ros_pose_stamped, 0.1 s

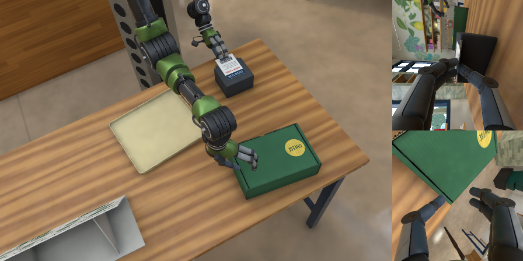R 648 -418 145, 52 24 -82, 75 34 57, 44, tips 0 -31 145, 12 30 146, -12 30 146. L 308 -24 78, 87 -49 -8, -7 4 -100, 0, tips 0 7 145, 12 -6 147, -12 -7 146. Base. Camera 895 -846 1141, -38 38 -84, 81 58 -10
right_pose: {position: {x: 0.6476, y: -0.4182, z: 0.1445}, orientation: {x: 0.518, y: 0.801, z: 0.253, w: 0.162}}
right_gripper: {position: 0.0444}
right_thumb: {thumb_x: 0.0000, thumb_y: -0.0314, thumb_z: 0.1453}
right_index: {index_x: 0.0115, index_y: 0.0302, index_z: 0.1465}
right_middle: {middle_x: -0.0115, middle_y: 0.0299, middle_z: 0.1463}
left_pose: {position: {x: 0.3078, y: -0.0240, z: 0.0778}, orientation: {x: -0.373, y: 0.635, z: -0.585, w: 0.340}}
left_gripper: {position: 0.0000}
left_thumb: {thumb_x: 0.0000, thumb_y: 0.0067, thumb_z: 0.1449}
left_index: {index_x: 0.0115, index_y: -0.0062, index_z: 0.1467}
left_middle: {middle_x: -0.0115, middle_y: -0.0065, middle_z: 0.1462}
base: {forward: 0.0000, left: 0.0000, turn_left: 0.000}

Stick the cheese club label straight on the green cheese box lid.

right_pose: {position: {x: 0.6476, y: -0.4181, z: 0.1446}, orientation: {x: 0.518, y: 0.801, z: 0.253, w: 0.162}}
right_thumb: {thumb_x: 0.0000, thumb_y: -0.0316, thumb_z: 0.1453}
right_index: {index_x: 0.0115, index_y: 0.0305, index_z: 0.1465}
right_middle: {middle_x: -0.0115, middle_y: 0.0297, middle_z: 0.1463}
left_pose: {position: {x: 0.3080, y: -0.0240, z: 0.0840}, orientation: {x: -0.374, y: 0.636, z: -0.583, w: 0.339}}
left_gripper: {position: 0.0005}
left_thumb: {thumb_x: 0.0000, thumb_y: -0.0031, thumb_z: 0.1404}
left_index: {index_x: 0.0115, index_y: 0.0031, index_z: 0.1428}
left_middle: {middle_x: -0.0115, middle_y: 0.0007, middle_z: 0.1432}
base: {forward: 0.0000, left: 0.0001, turn_left: 0.000}
